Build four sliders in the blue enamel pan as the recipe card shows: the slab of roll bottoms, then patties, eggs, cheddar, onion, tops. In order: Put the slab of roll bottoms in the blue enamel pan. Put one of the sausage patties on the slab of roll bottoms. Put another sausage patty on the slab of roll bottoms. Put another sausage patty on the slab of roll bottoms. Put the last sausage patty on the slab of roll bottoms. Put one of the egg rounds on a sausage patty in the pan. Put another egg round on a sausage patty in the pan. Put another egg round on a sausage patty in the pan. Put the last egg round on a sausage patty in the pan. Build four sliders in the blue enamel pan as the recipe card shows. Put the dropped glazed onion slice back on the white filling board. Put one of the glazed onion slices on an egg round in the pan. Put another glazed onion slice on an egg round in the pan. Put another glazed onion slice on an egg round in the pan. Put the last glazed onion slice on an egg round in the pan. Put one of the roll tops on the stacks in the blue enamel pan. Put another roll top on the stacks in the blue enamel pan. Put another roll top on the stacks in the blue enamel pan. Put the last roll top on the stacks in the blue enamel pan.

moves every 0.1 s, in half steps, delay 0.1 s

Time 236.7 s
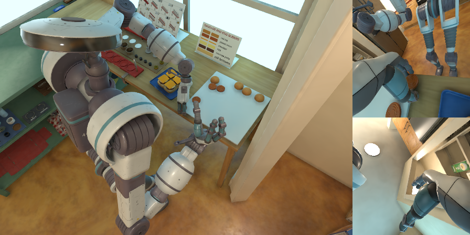C557 R520672367497409541546462419119t521486652i530630654m506630654e442767291 L497784457500600502505498600060t521482653i533403655m509400655e420676536

Lt500497500i500506500
Lt500497500
Lt500501500i500502500
Lt500498499i500501499m500502499
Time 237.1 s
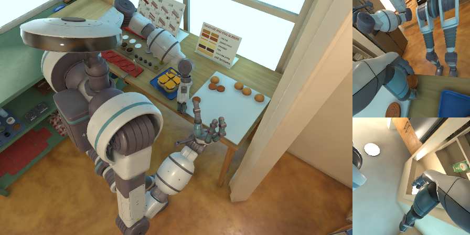C557 R520672367497409541546462419119t521486652i530630654m506630654e442767291 L497784457500600502505498600051t521476653i534409655m509400655e420676536

L498500499t501497499
L495500497m500502500
L493500496i500502500
hold
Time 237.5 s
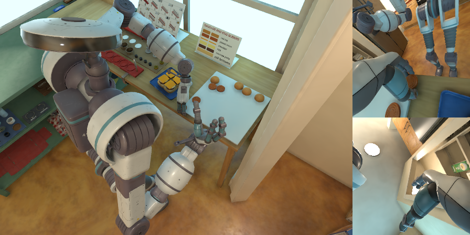C557 R520672367497409541546462419119t521486652i530630654m506630654e442767291 L497784457500600502505498600050t521476653i534409654m509401654e419676536

Lt500498500
hold
hold
L500488500
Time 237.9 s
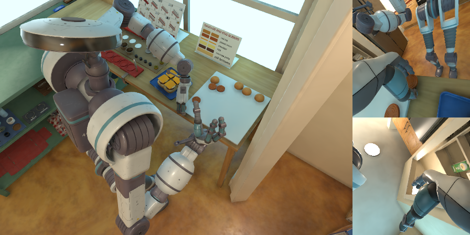C557 R520672367497409541546462419119t521486652i530630654m506630654e442767291 L496784456500600502505498600050t521476653i534409655m509402654e419676536

L500474500
L499454504
L497440510e485464509
L493430527e472456511
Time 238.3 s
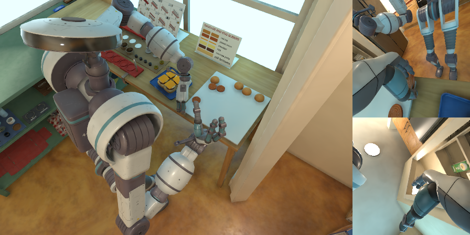C557 R520672367497409541546462419119t521486652i530630654m506630654e442767291 L496778457500600502505498600050t521475653i534409655m509402654e417673536

L487432548e455460513
L480454575t500499500i500501500m500501500e439476513
L480484575m500503500e446492509
L486500544m500505500e474500504
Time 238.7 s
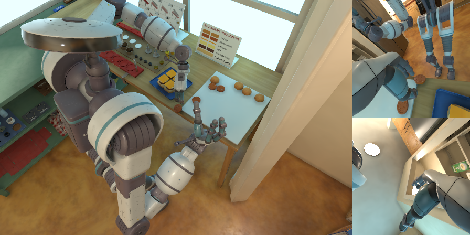C557 R520672366497409541546462419119t521486652i530630654m506630654e442767291 L493765466501600502505498600047t521474653i534411655m509402654e408665539

L499502512499500502500m500505500e498498499
Li500499500m500505500
Li499500500m501500500
Lt500499500i500501500m501500500
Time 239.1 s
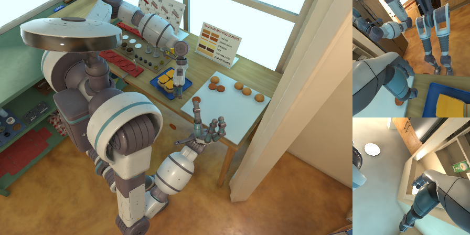C557 R520672367497409541546462419119t521486652i530630654m506630654e442767291 L492765472500600501505499600043t521473653i534411655m509408654e405665540

Lt500500501i500499500m500502500
Lt500499500i500501500m500502500
Lt500499500m500502500
Lt500501500i500499500m500501500 B499500500
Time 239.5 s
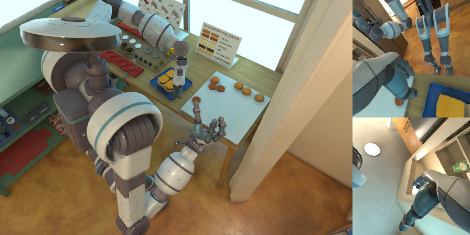C557 R520672367497409541546462419119t521486652i530630654m506630654e442767291 L492765472500600501505499600042t521473653i534411655m509410654e405665539

Lt500501500i500499500 B492500500
B481500500
B468500500
B456500500
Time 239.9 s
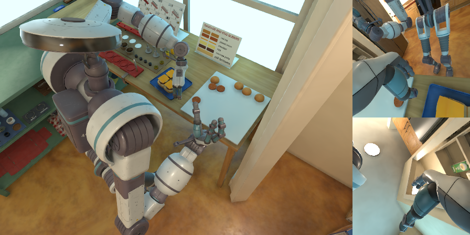C557 R519672365497409541546462420119t521486652i530630654m506630654e440767289 L490766470499600501505499600042t521473653i534411655m509410654e402665537

R490498491 B446500500
B440500500
B437500500
B436500500
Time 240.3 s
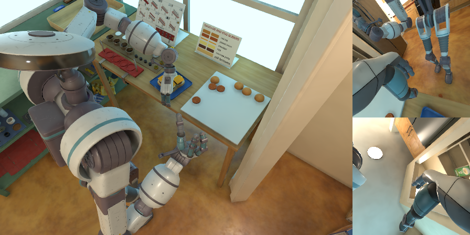C557 R501672350497409541546462419119t521486652i530630654m506630654e423767275 L473765456500600501505499600042t521473653i534411655m509410654e386665523

B438500500
B443500500
B451500500
B461500499
